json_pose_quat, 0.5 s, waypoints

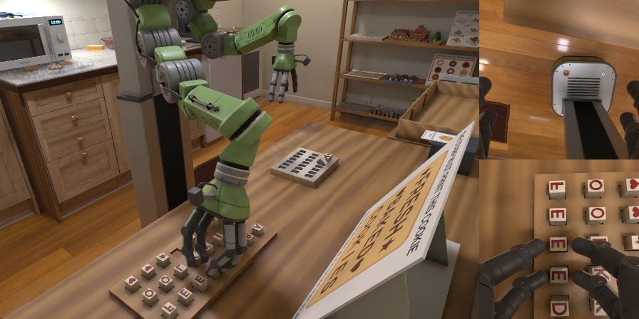R 507 -609 51, -8 -46 -88, -99 16 0, 25, tips 18 -21 146, 18 20 147, -18 20 147, -18 -20 147. L 343 180 127, 0 0 -100, 0 -100 0, 126, tips 18 74 147, 18 -74 147, -18 -74 147, -18 74 147. Base. Camera 773 -978 486, -42 78 -46, 89 46 -2
{"right": {"position": [0.507, -0.609, 0.051], "rotation": [0.183, 0.628, -0.740, 0.156], "gripper": 0.025, "thumb": [0.018, -0.021, 0.146], "index": [0.018, 0.020, 0.147], "middle": [-0.018, 0.020, 0.147], "ring": [-0.018, -0.020, 0.147]}, "left": {"position": [0.343, 0.180, 0.127], "rotation": [0.000, 1.000, 0.000, -0.001], "gripper": 0.126, "thumb": [0.018, 0.074, 0.147], "index": [0.018, -0.074, 0.147], "middle": [-0.018, -0.074, 0.147], "ring": [-0.018, 0.074, 0.147]}, "base": [0.000, 0.000, 0.000]}

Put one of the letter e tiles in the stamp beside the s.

{"right": {"position": [0.508, -0.609, 0.040], "rotation": [0.183, 0.628, -0.740, 0.157], "gripper": 0.013, "thumb": [0.018, -0.015, 0.146], "index": [0.018, 0.013, 0.147], "middle": [-0.018, 0.013, 0.147], "ring": [-0.018, -0.013, 0.147]}, "left": {"rotation": [0.000, 1.000, 0.000, 0.000]}}
